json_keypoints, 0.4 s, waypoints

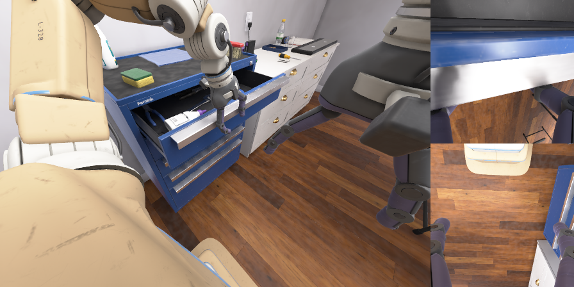R 281 40 181, 0 0 -100, 0 100 0, 126, tips 0 -74 146, 0 74 147. L 407 282 78, 36 -10 -93, 93 9 35, 58, tips 0 38 146, 0 -37 147. Camera 106 60 348, 49 51 -71, 72 -70 0
{"right": {"points": [280.9, 40.0, 300.6, 280.7, -33.3, 180.8, 280.6, 112.8, 180.5], "thumb": [0.0, -74.4, 146.1], "index": [0.0, 73.6, 146.7]}, "left": {"points": [363.6, 294.4, 189.7, 443.3, 285.8, 92.2, 370.2, 279.0, 64.6], "thumb": [0.0, 37.5, 146.0], "index": [0.0, -37.5, 146.8]}}

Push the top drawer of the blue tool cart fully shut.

{"right": {"points": [281.2, 39.2, 300.6, 280.8, -34.2, 180.8, 280.9, 111.9, 180.4]}, "left": {"points": [364.4, 385.9, 186.8, 445.5, 408.7, 92.3, 370.5, 409.5, 62.5], "thumb": [0.0, 38.9, 146.0], "index": [0.0, -37.8, 146.8]}}
